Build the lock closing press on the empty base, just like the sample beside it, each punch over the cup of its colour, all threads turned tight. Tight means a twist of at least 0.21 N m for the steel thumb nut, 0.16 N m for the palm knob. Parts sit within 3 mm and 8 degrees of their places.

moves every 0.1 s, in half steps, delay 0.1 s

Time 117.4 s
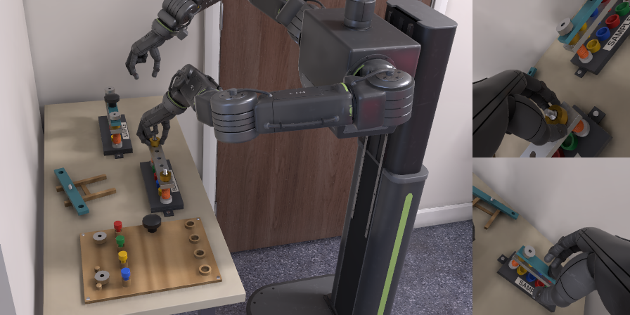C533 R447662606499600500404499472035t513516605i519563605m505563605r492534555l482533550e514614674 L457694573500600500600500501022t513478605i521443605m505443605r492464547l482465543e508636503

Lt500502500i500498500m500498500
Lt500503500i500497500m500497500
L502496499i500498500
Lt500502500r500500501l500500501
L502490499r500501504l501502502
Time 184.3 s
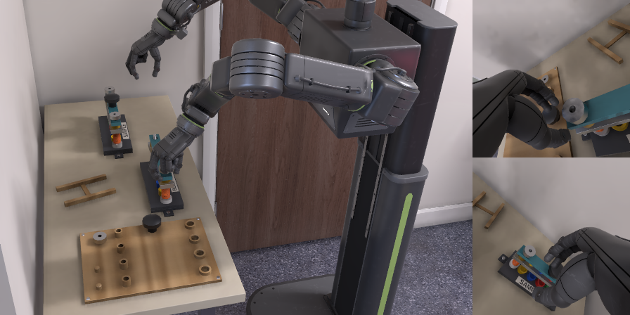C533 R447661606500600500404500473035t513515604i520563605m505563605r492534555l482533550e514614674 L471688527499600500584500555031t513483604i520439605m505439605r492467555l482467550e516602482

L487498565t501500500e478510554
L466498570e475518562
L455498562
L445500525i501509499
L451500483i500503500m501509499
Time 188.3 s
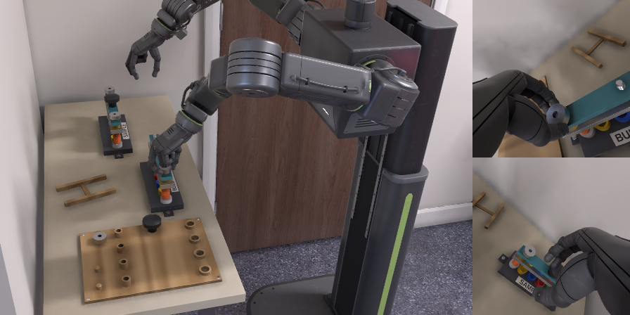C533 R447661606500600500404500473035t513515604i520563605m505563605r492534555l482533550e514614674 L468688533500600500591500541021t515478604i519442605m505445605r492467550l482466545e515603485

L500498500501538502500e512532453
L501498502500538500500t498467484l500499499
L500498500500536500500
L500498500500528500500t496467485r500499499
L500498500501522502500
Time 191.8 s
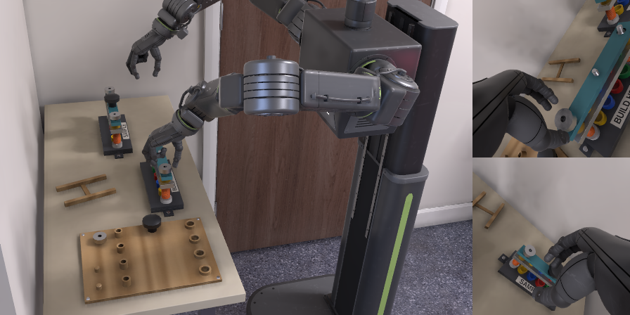C533 R448661606500600500404500473035t513515604i520563605m505563605r492534555l482533550e514614674 L467684533499600499599501484040t513489605i520435605m506437605r491466554l482467549e521605469

Lt499496500
Lt499496500
L504498498501494502500m500501500
L504498500500480500500t500490499i500505500m500505499
L506500499500464500500t500499500i500501500m500501500e486504522
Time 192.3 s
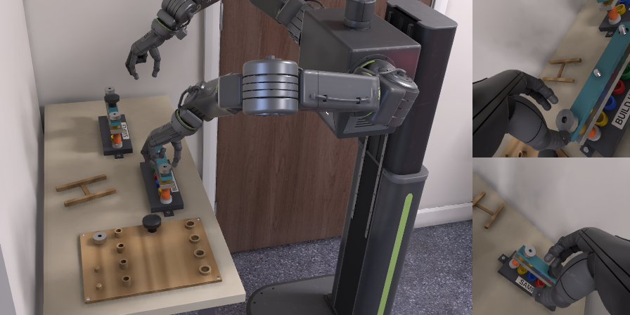C533 R447662606500600500404500473035t513515604i520563605m505563605r492534555l482533550e514614674 L467684533499600500599501486037t513486605i520436605m505437605r491466555l482467550e521604469

L506500499502454499500t500499500i500501500
L507502501502454499500t500502500
L504510500
L504518500500486500500
L504522498e492512510
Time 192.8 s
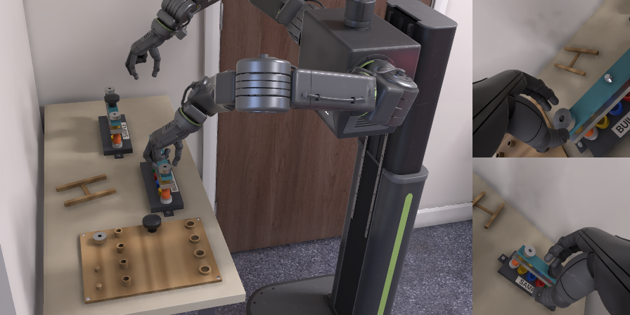C533 R447662606500600500404500473035t513515604i520563605m505563605r492534555l482533550e514614674 L468685533500600500599500514033t513483604i520437605m505437605r491466555l482467550e519606474

L504518498t500496500i500504500m500504500
L502512499t500495500i500505500m500505500
L502506499i500505500m500505500
Lt500501500i500506500m500505500
Li500501500m500505500
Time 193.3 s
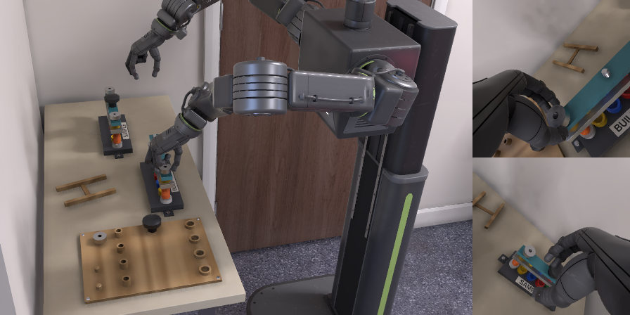C533 R447662606500600500404500473035t513515604i520563605m505563605r492534555l482533550e514614674 L468688533500600500599500514026t513481604i520442606m505442605r491466555l482467550e518607475

Lm500505500
Lt501489498i499507498m500504498
Lt502476493i498514496m499510495r500500498l501500498
L504498500500502500500t503472490i498516495m499513493
L504498498500514500500m500512494r500500498
L502498499500526500500i498516495m500513495r500500498l501500498
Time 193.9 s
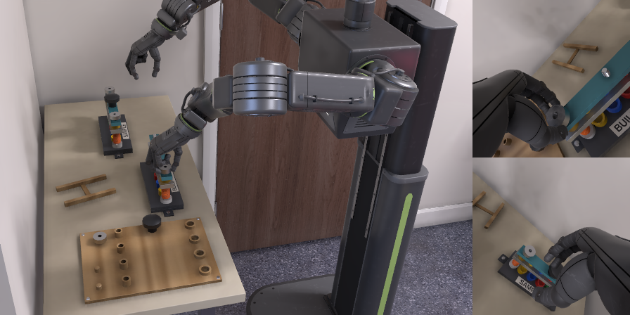C533 R447662606500600500404500473035t513515604i520563605m505563605r492534555l482533550e514614674 L468688533500600500599500514022t513479604i520444605m504446605r491466554l482467548e518608475

L502498499500534500500t502474491r500500498
L502498499500538500500t501471489i497517494m500513494r500500498l500500498
L503498501500538500500t501467486i497519493m500514493r500500498l500500498e511496484
L503498501501538502500t501464483i496521492m500516492r500500498
L503498503501538502500t503464483i496522492r500500498l500499498
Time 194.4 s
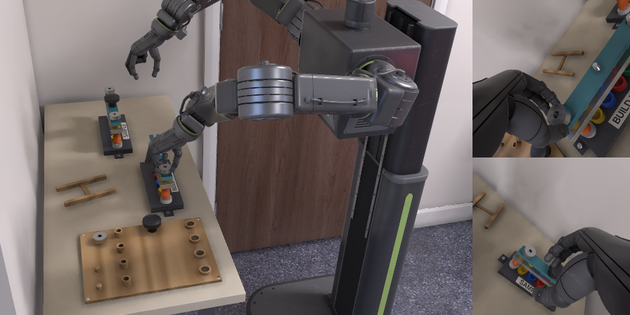C533 R447662606500600500404500473035t513515604i520563605m505563605r492534555l482533550e514614674 L467688532500600500600500492020t513478604i521444605m505448604r492466551l482467546e520607471

L504498505501540502500i497522491m499514493r500499498
L504498505500540500500e508486494
L504496505500536500500
L504496505500524500500t500465483m500512494r500499499l500499499
hold
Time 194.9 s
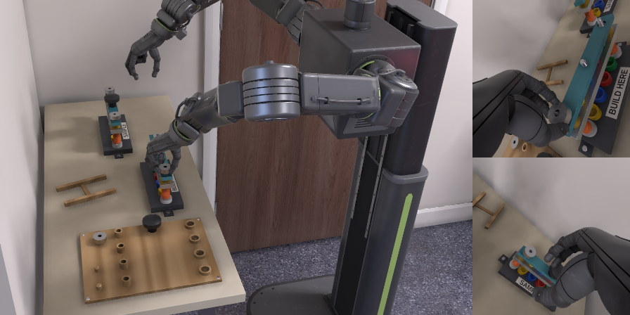C533 R447662606501600500404500473035t513515604i520563605m505563605r492534555l482533550e514614674 L467688532500600500594500465019t516478604i521443606m504450604r492465548l482466544e522605468

hold
hold
L503498501500500500500t497465483i496524491m501510495r500499499
hold
hold
hold
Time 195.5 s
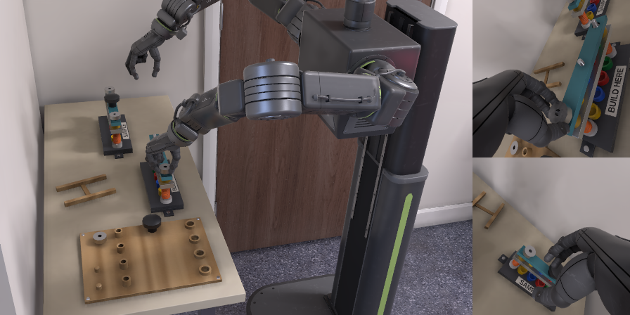C533 R447661606500600500404500473035t513515604i520563605m505563605r492534555l482533550e514614674 L467688532499600500592500462019t516478604i520443606m505450604r492464547l482465543e522605468

L503498501500500500500
hold
Lt496465483
hold
Lt504467484i496528489m499513495
Lt511482491i496524491m498514492
Lm498516492
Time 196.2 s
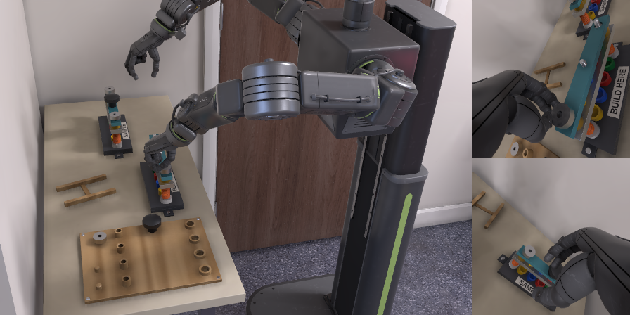C533 R446662606501600500404501473035t513515604i520563605m505563605r492534555l482533550e514614674 L466688532499600500592501462000t505457596i520447605m506452604r492464547l482465543e522605468

Lt511483491i496523490m497516491
Lt510485491i494522491m497515492
L513500501t508497498i496513495m499506496r500501502l500500501
Lt507517505i501499499m499492501r500501503l500501503
Lt505528506i501491499m500485502r500501505l500501504
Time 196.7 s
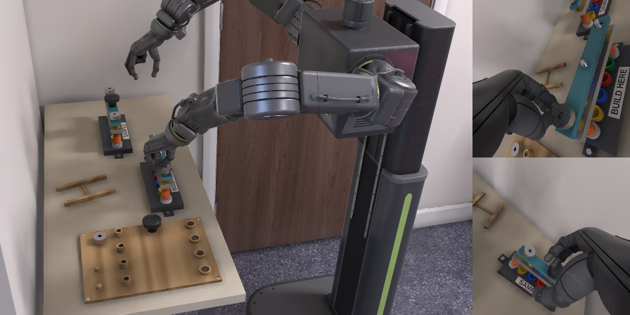C533 R447662606501600500404501473035t513515604i520563605m505563605r492534555l482533550e514614674 L466688532499600500592501462000t505456597i519447606m506452604r492464547l482465543e522605468

Lt506532507i500490499m500486502r500501504
Lt507536508
Lt511535507i500497500r500500502l500500501
Lt511522502m500500499l500500501
L498500501500494500500t502499500r500501503l501501503
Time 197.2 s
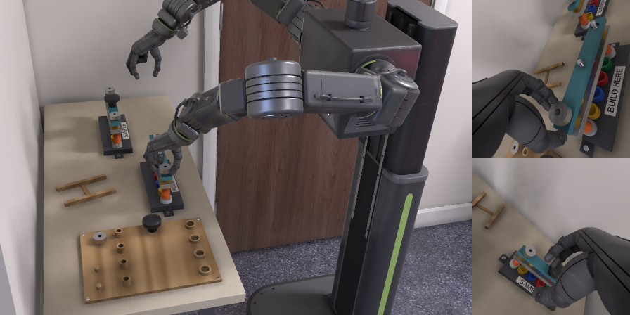C533 R448661606500600500404500473035t513515604i520563605m505563605r492534555l482533550e514614674 L468688532499600500592501461039t512489604i520437605m506437606r492466553l481466547e523605468

L502498504500480500500t498490500
L505496506500468500500t497489501
L505496506500472500500t498493500i500501500
hold
hold
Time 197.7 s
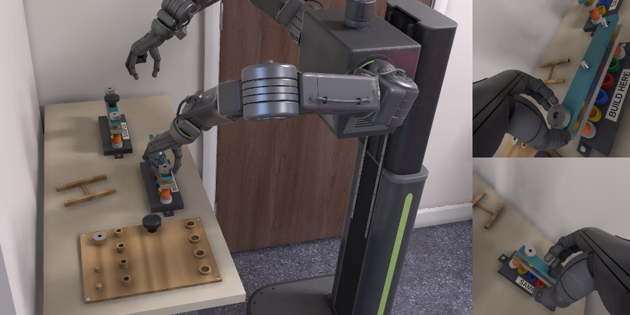C533 R447662606500600500404500473035t513515604i520563605m505563605r492534555l482533550e514614674 L467688533500600500597500474035t513485605i520438605m506437605r492467556l482467550e521606469

Lt500497500i500503500m500504500
L503500497t500496500i500504500m500505500
Li500504500m499505500
Lt500501500i500504500m500505500
Li500504500m500505500
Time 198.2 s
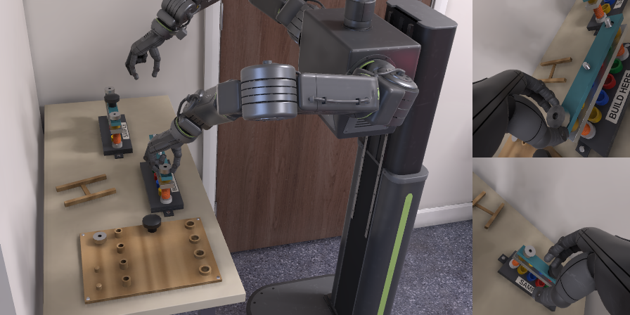C533 R447662606500600500404500473035t513515604i520563605m505563605r492534555l482533550e514614674 L467688533500600500597500476027t513481604i520442605m506442605r492467556l482467550e521607469

Li500499500m500505500
Lt500490498i500504499m499504498r500500499
L505498498t502475493i499511497m499511495r500500498l500500498
Lt503468488i498516495m499515492r500500497
L504498498t503474491i498513496m500513494l501500498
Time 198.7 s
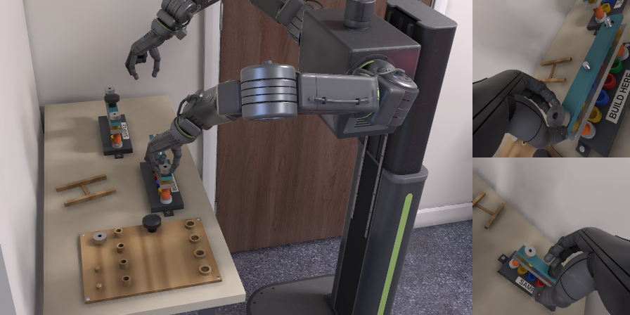C533 R447662606500600500404500473035t513515604i520563605m505563605r492534555l482533550e514614674 L467688533500600500597500476022t513479604i520443605m505446605r492467554l482467549e521607469

Lt503474490i498515495m500515493r500500498l501500498
Lt503473490i498516495r500500498
Lt503472489r500500498l500500498
Lt503471489r500500498l500500498
Lt503470488i498516495m499516493r500500498
Li498517494r500500498l500499498
L504498498500504500500t504468486i497518494m498517492
L504498500501514502500t504465484i497519493m498518491r499499499
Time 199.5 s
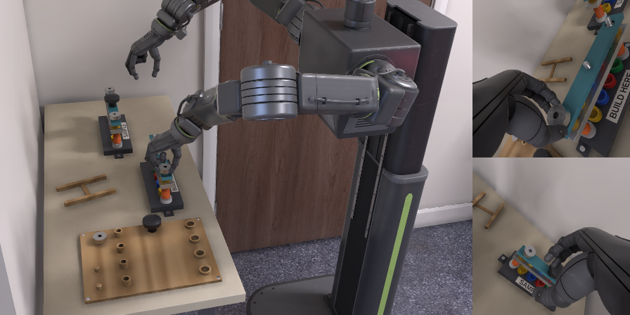C533 R447662606501600500404500473035t513515604i520563605m505563605r492534555l482533550e514614674 L467688533500600500597500476021t513479604i521444605m506446605r492467549l482467544e521607469

L504498500501526502500t505464483m499518491l500499499
L502498499502534499500i497520492r500499499
L502498499502538499500r500499499
L502498499500538500500e508502488
L504498500500538500500t500469487i497518494m500515493r500499499l500499499e507512486
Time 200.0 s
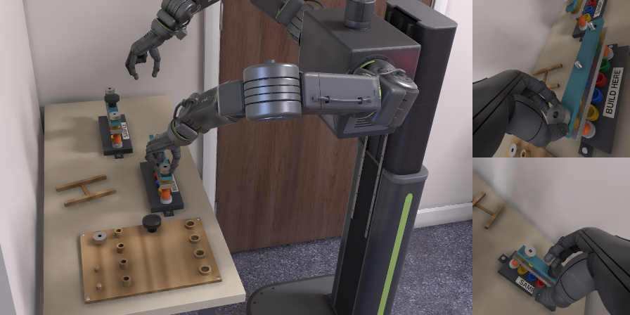C533 R447662606500600500404500473035t513515604i520563605m505563605r492534555l482533550e514614674 L467688533500600500590500457020t516478604i520443605m504447605r492465548l482466543e522605468

L504498500500538500500t498472489i497517494m500512494e505514487
L504498500500538500500t497468486i497519493m500514493r500499499e504512489
L505498502500538500500t497465483i498521492m500515492e502516490
L505498502500534500500t496465483
L504498500501524502500t495465483i498522491
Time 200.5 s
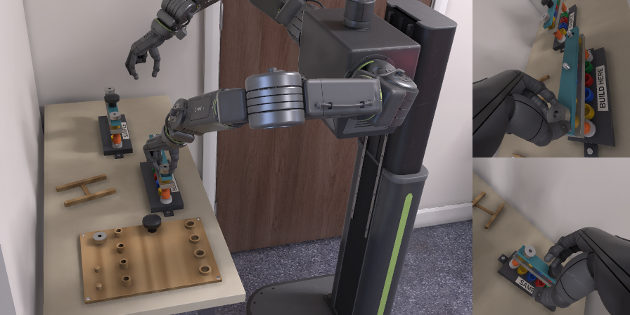C533 R447662606500600500404500473035t513515604i520563605m505563605r492534555l482533550e514614674 L467688533500600500576500435019t520477604i520443605m502449604r492464547l482465542e524608465

Lt494466483
Lt492466483
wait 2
Lt491466483
hold
L506498504t489466483m503514492
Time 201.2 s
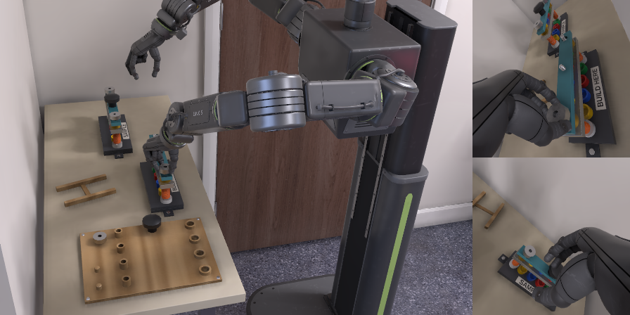C533 R447662606500600500404500473035t513515604i520563605m505563605r492534555l482533550e514614674 L467688533500600500571500429018t520477604i521443605m502449604r492464547l482465542e524609464

hold
hold
Lt490465483i496521492m499514494
hold
hold
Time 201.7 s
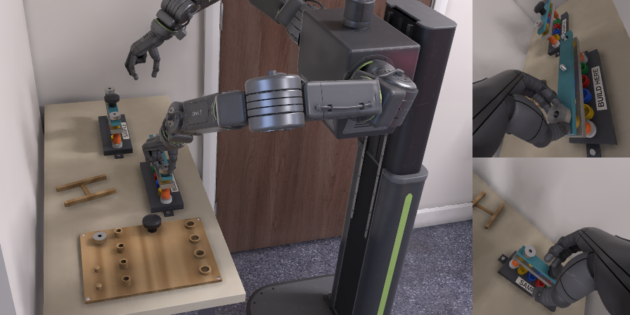C533 R447662606501600500404500473035t513515604i520563605m505563605r492534555l482533550e514614674 L467688533500600500571500430021t517478604i522444605m507446605r492464547l482465542e524608464

L508496503t494467485i496518494m499514494
Lt495485496i498508498m500507498
Lt501500500i500499500m500501500
L507494501t500501500m500499500
L507484501t500501500i500498500
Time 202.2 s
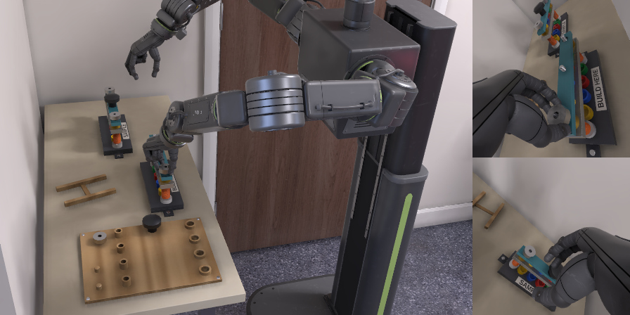C533 R447662606501600500404501473035t513515604i520563605m505563605r492534555l482533550e514614674 L467688533499600500571500429024t517480604i522443605m506445606r492464547l482465542e524608464

L504474500t499501499m501498499
L496470491t500503500i500497500m501498499
L486474478500496500500t499503500i500496500m500496499r500500501l500501502
L469486459502484499500t498506500i499493500m499493500r500501503
L454498442502472499500t497504500i498496500r500502506l501502505
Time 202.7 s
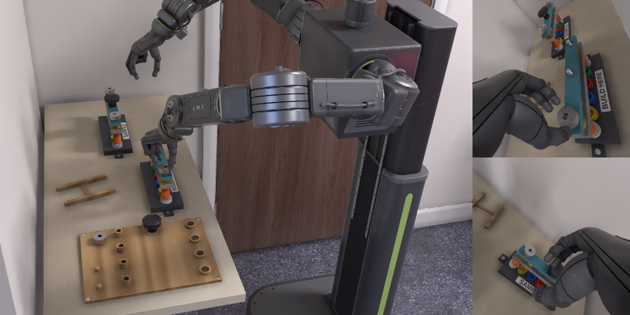C533 R447662606500600500404500473035t513515604i520563605m505563605r492534555l482533550e514614674 L466683532499600500571500430032t516483604i522438605m507440605r492464547l482465543e525607463

L444510429500464500500t497502500l500501503
L440518424500458500500
L440522424498456501500r500500502l500500501
L440526424498454501500r500500502l500500501e491534500
L440530424498454501500l500500501
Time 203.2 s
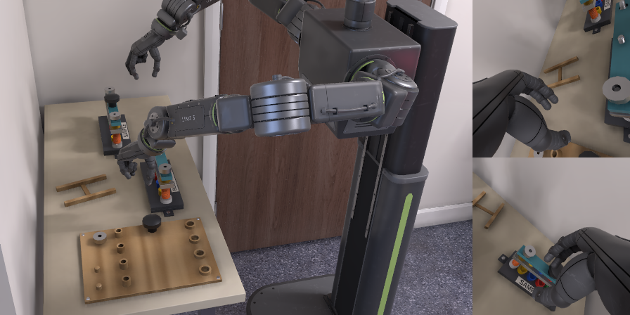C533 R447662606500600500404500473035t513515604i520563605m505563605r492534555l482533550e514614674 L453686517500600501588500452038t513486604i520435605m506435605r492466553l482467547e526609462

L440532426501454502500r500500502l501501503
L441534428499454503500
L443536431499456503500l500500501
L448538438498464501500
L457540447498472501500
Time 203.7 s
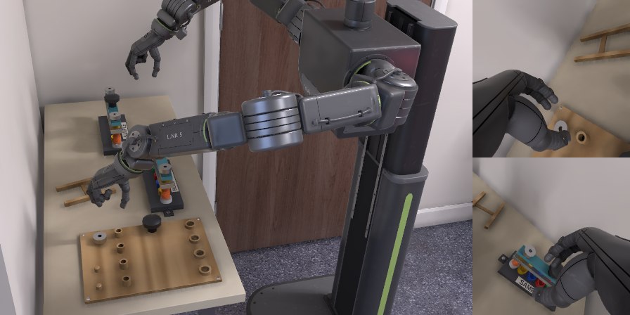C533 R447662606500600500404500473035t513515604i520563605m505563605r492534555l482533550e514614674 L440693502500600500599500483038t513486604i520435605m506435605r492466556l482467550e523617463

L473536464498482501500
L486530478
L496518491
hold
L502502499501500502500
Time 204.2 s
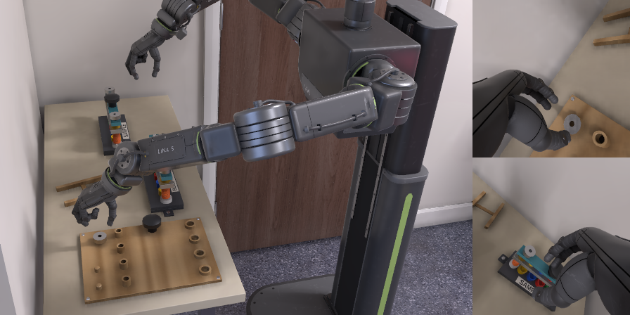C533 R447662606500600500404500473035t513515604i520563605m505563605r492534555l482533550e514614674 L435700496500600500600500493038t513486604i520435605m506435605r492466556l482467549e520623466

hold
hold
L504510500
L504524500e492510512
L504542500e489522516
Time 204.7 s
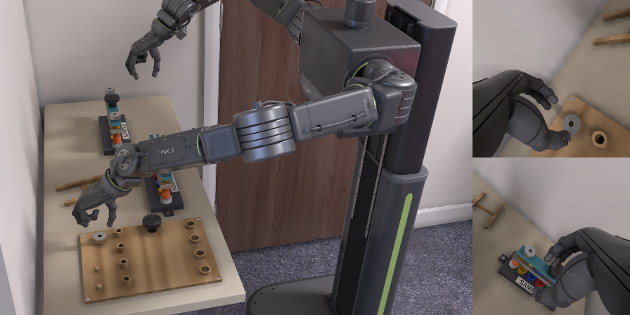C533 R447662606500600500404500473035t513515604i520563605m505563605r492534555l482533550e514614674 L435701496500600500600500493038t513486604i520435605m506435605r492466556l482467549e520624466

L503552501t500498500i500503500m500503500e494540511
L503548501t500495500i500505500m500505500e497544508
L503536501500500500500i500505500m500505500e497534508
Lt500496500i500505500m500505500
L504506498t500497500i500505500m500505500
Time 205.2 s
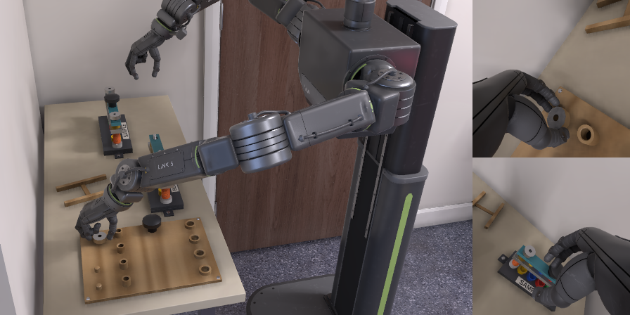C533 R447662606500600500404500473035t513515604i520563605m505563605r492534555l482533550e514614674 L435711496500600500600500493029t513482604i520440605m506440605r492466556l482467549e519630468

Lt499496500i500505500m500505500
Lt499501500i500506500m500501500
Lt500498500i499502500m500502499
Lt501491498i499503499m499504498r500500498
Lt502484496i499504498m499507497l501500498
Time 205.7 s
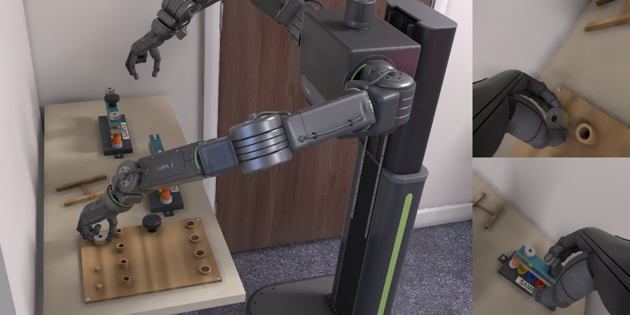C533 R447662606500600500404500473035t513515604i520563605m505563605r492534555l482533550e514614674 L435711496500600500600500493025t512483605i520445606m506444605r492466556l482467549e519631468

Lt502484496i499506498r500500497
L502500499i499507498m500508498
Lr500500498l500500498
Lr500500498
Lt501485496r500500498l500500498
hold
Lr500500498l500499498
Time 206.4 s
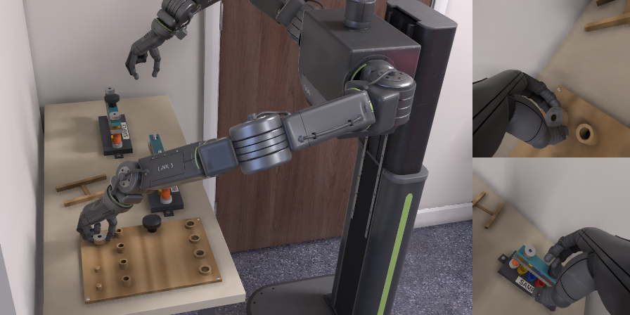C533 R447662606500600500404500473035t513515604i520563605m505563605r492534555l482533550e514614674 L435711496500600500600500493023t513480604i520445605m505444606r492467551l482467546e519631468

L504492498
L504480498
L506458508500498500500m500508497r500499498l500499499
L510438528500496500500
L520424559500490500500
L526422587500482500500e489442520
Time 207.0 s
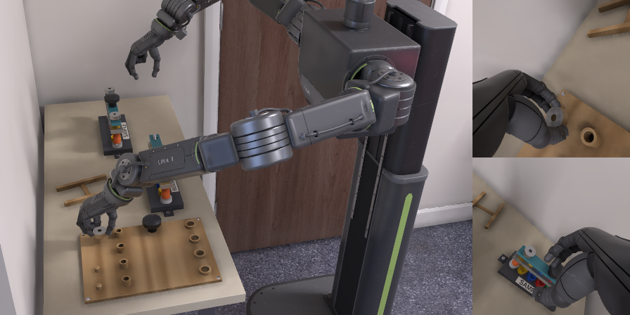C533 R447662606501600500404500473035t513515604i520563605m505563605r492534555l482533550e514614674 L435706497500600500600500494023t513480604i520445605m506444606r492466548l482465544e520627467

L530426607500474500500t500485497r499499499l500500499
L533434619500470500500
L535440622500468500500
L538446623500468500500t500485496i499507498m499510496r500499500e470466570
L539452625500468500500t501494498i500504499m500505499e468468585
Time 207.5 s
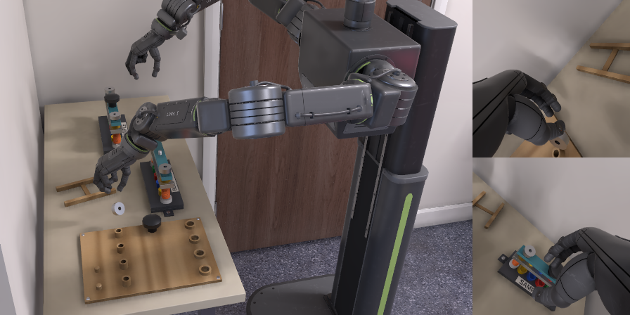C533 R447662606501600500404500473035t513515604i520563605m505563605r492534555l482533550e514614674 L441691519500600500599500512006t513469602i519451604m505450603r491465547l482465543e516617474

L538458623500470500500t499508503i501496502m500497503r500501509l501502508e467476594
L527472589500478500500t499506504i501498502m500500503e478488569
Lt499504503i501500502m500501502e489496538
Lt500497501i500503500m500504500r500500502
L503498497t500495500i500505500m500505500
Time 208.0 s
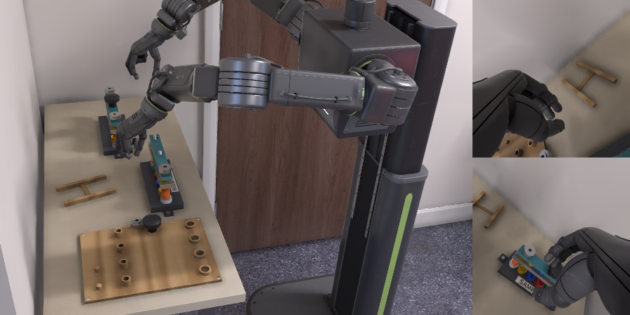C533 R447662606501600500404500473035t513515604i520563605m505563605r492534555l482533550e514614674 L447683541499600499595501530007t512471604i520451605m505453605r491466555l482467550e511612489

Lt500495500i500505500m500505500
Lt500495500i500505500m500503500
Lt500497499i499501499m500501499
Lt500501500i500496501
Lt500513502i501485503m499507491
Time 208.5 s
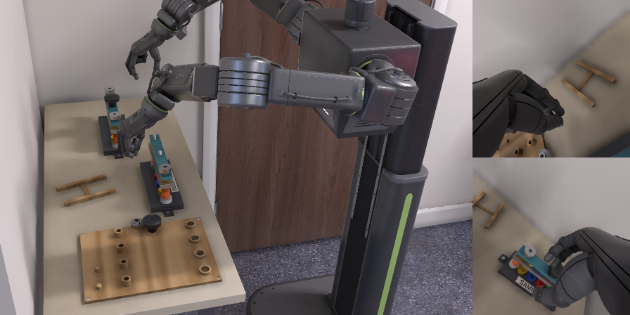C533 R447662606501600500404500473035t513515604i520563605m505563605r492534555l482533550e514614674 L448683541500600500595500531000t513466605i520457605m505457605r492466556l482467550e511612489

Lt500524503i499471503m499511476
Lt500534500i494467499m500506464
Lt500531497i494472496m501500471
Lt500523496i495483496
Li497489497
